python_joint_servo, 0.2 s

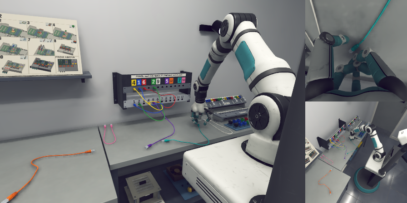R joints 21 41 96 -9 35 -52, 618 -239 896, 11 -14 -98, 79 61 0, 33, tips 0 -40 147, -14 4 115, 10 13 147, -10 13 146, 20 7 90. Torso joints 703. Base. Camera -144 447 1308, 87 -40 -27, -41 -91 2
arm.servo_j([0.369, 0.715, 1.669, -0.158, 0.608, -0.903])
arm.gripper.move(0.033)
arm.move_thumb(0.000, -0.040, 0.147)
arm.move_index(-0.014, 0.004, 0.115)
arm.move_middle(0.010, 0.013, 0.147)
arm.move_ring(-0.010, 0.013, 0.146)
arm.move_little(0.020, 0.007, 0.090)
torso.move(0.703)
base.move(0.000, 0.000, 0.000)

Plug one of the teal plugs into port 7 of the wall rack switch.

arm.servo_j([0.363, 0.642, 1.726, -0.156, 0.614, -0.945])
arm.gripper.move(0.032)
arm.move_index(-0.019, 0.006, 0.108)
arm.move_middle(0.010, 0.013, 0.146)
arm.move_little(0.019, 0.006, 0.093)
